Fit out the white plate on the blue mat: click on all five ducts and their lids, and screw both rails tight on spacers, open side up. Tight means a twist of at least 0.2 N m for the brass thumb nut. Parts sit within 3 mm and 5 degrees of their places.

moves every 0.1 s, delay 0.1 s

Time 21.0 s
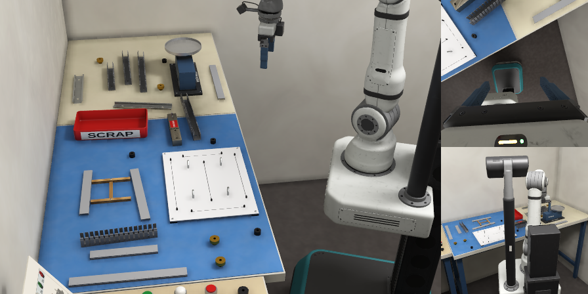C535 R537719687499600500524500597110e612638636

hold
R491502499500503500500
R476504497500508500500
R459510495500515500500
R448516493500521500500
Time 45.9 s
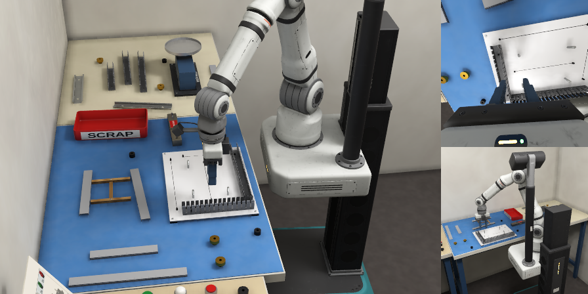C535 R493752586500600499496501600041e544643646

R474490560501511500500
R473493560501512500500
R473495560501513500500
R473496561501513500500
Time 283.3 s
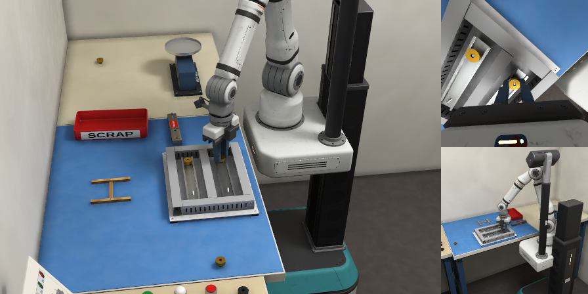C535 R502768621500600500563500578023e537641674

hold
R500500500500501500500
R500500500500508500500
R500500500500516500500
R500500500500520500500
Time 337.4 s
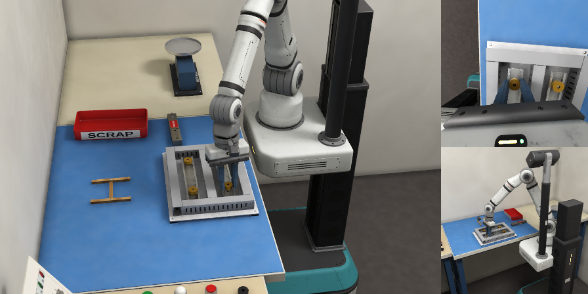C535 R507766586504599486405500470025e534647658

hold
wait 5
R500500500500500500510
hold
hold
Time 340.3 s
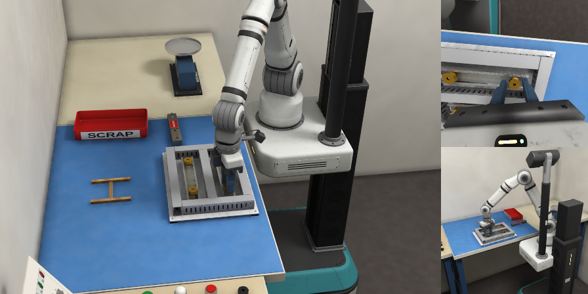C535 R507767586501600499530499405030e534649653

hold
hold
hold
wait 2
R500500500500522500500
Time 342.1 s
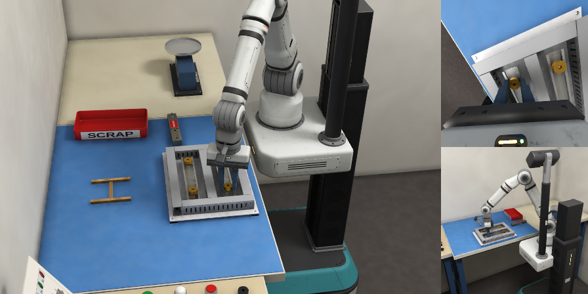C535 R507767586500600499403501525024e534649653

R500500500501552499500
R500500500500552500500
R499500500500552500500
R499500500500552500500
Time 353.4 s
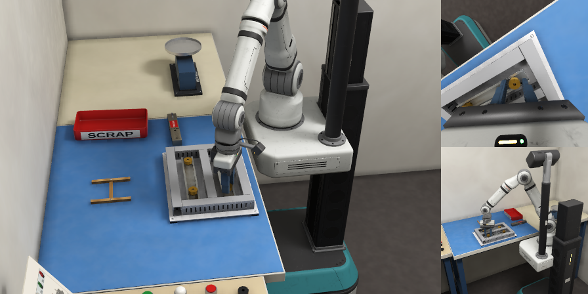C535 R507767586501600499479499402032e534649653

R500499500500447500500
R500500500500457500500
R500500500499468500500
R500500500499482500500
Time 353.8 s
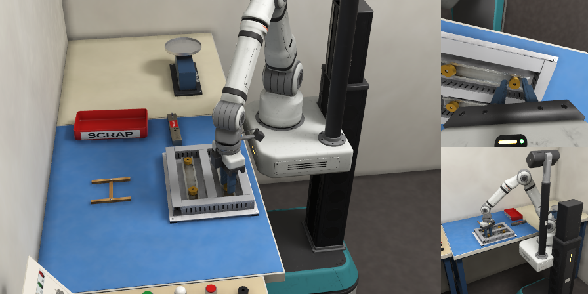C535 R507767586500600499551499414032e534649653

R500500500500494500500
hold
R500500500500500500468
hold
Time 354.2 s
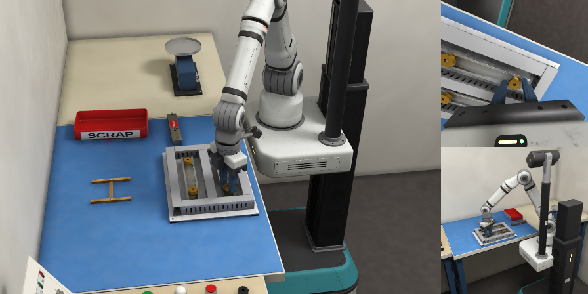C535 R507767586500600499556499417032e534649653

hold
hold
hold
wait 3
R500499500500523500500
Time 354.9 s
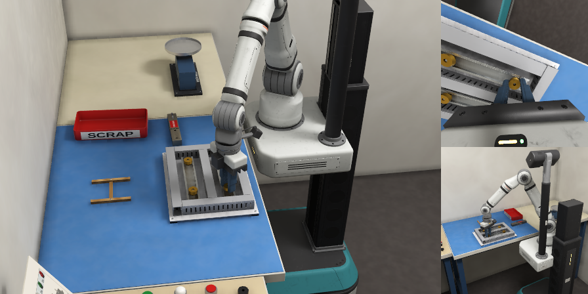C535 R507767586500600499556499417024e534649653

R500499500500546500500
R500499500500554500500
R500499500500555500500
R500499500500555500500
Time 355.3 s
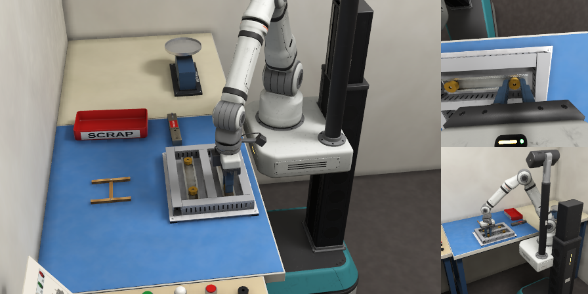C535 R507767586500600499506499400024e534649653

R500499500500555500500
R500499500500555500500
R500499500500555499500
R500499500500555499500
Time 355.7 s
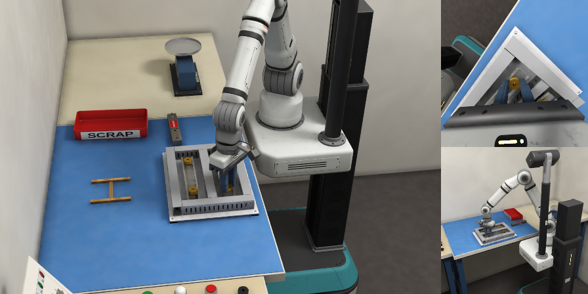C535 R507767586500600499432499427024e534649653

R500499500501555500500
R500499500501555500500
R500499500500555499500
R500499500500555499500
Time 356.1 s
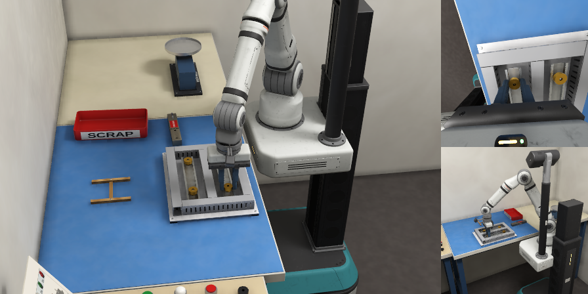C535 R507767586500600499400500499024e534649653

R500499500500555500500
R500499500500555500500
R499499500500555500500
R499499500500555500500
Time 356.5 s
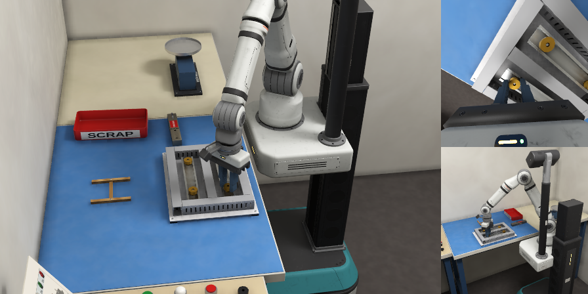C535 R507767586500600499439501579024e534649653

R499499500500555500500
R499499500500555500500
R499499500500555500500
R499499500500555500500
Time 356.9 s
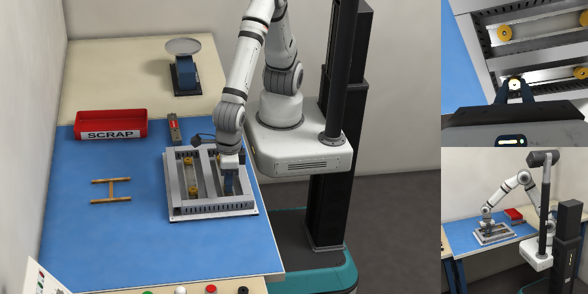C535 R507767586501600499515501599024e534649653

R499499500500555500500
R499499500501555500500
R499499500501555500500
R499499501500555500500
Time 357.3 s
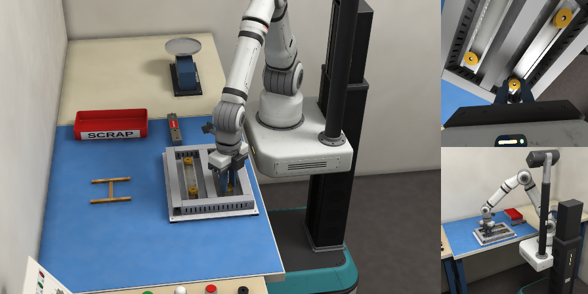C535 R507767586501600499576500565024e534649653

R499499501500553500500
R500499501500544500500
R500499501501532500510
R500499501501517500508
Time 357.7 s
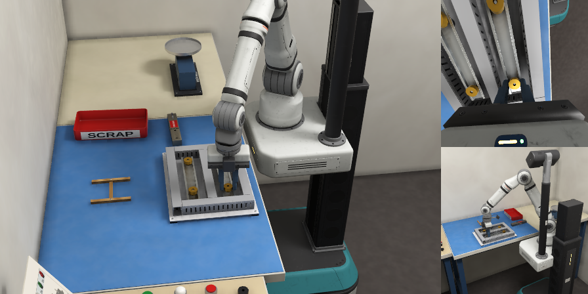C535 R507767586501600499600499496024e534649653

R500500500500506500500
hold
R500500500500496500500
R500500501500477500500
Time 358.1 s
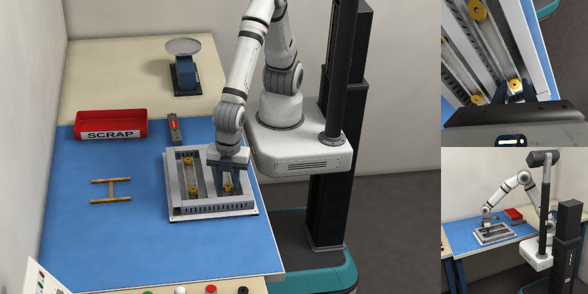C535 R507767586501600499598499480032e534649653

R500500500500457500500
R500500500500447500500
R500500500500445500500
R500499500500445500500
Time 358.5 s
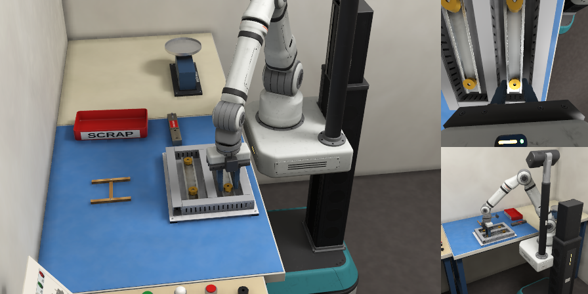C535 R507767586500600499595500532032e534649653

R500499500500445500500
R500500500500445500500
R500500500500445500500
R500500500500445500500
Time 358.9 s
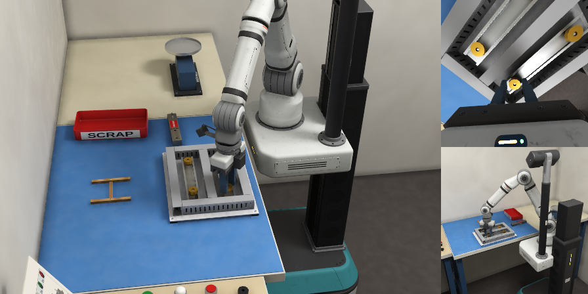C535 R507767586500600499532501595032e534649653

R500500500500445500500
R500500500500445500500
R500500500500445500500
R500500500500446500500
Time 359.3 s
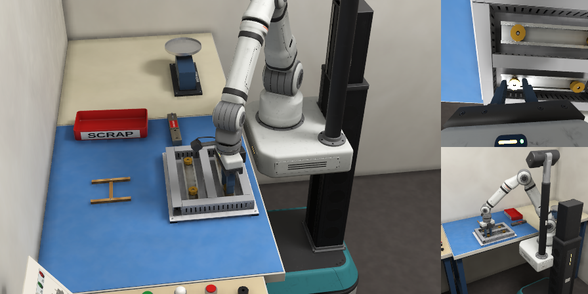C535 R507767586500600499462501593032e534649653

R500499500500446500500
R500499500500445500500
R500500500500445500500
R500500501500445500500
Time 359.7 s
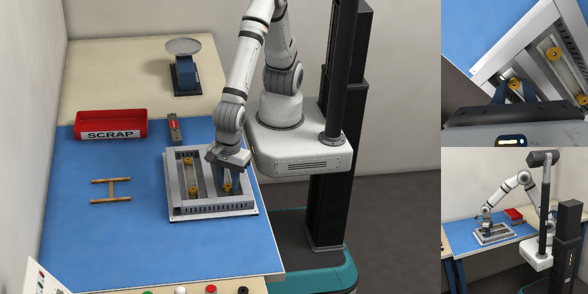C535 R507767586500600499407500537032e534649653

R500500501500445500500
R500500500500445500500
R500500500500445500500
R500500500500445500500
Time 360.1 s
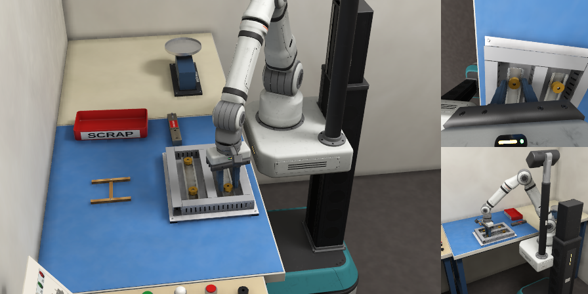C535 R507767586500600499409500458032e534649653

R500499500500445500500
R500499500500445500500
R500500500500445500500
R500500500500445500500
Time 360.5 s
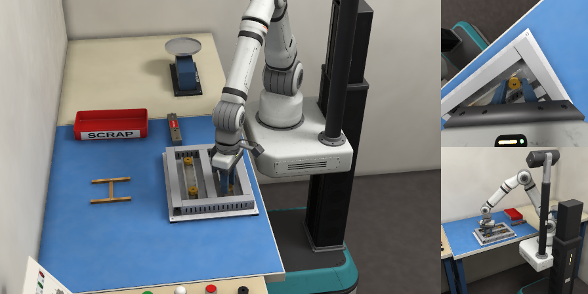C535 R507767586500600499469499405032e534649653

R500500500500447500500
R501500500499456500500
R501500500499468500500
R500500500500483500500
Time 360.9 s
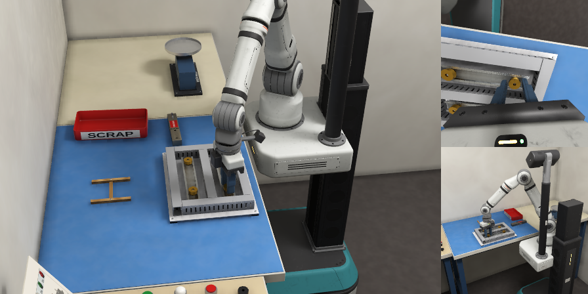C535 R507767586500600499542499409032e534649653

hold
R500500500500499500500
R500499500500500500468
hold
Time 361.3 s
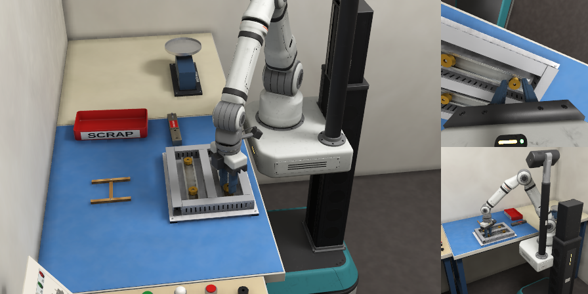C535 R507767586500600499556499417032e534649653

hold
hold
hold
hold
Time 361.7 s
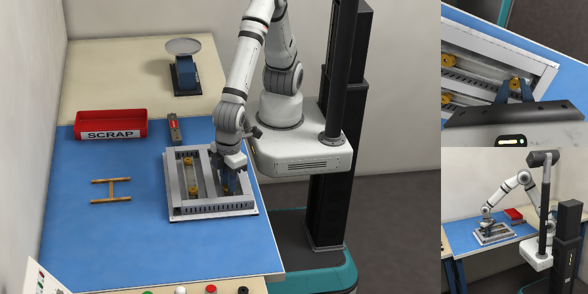C535 R507767586500600499555499417024e534649653

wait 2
R500500500500523500500
R500500501500545500500
R500500501500554500500
R500500500500555500500
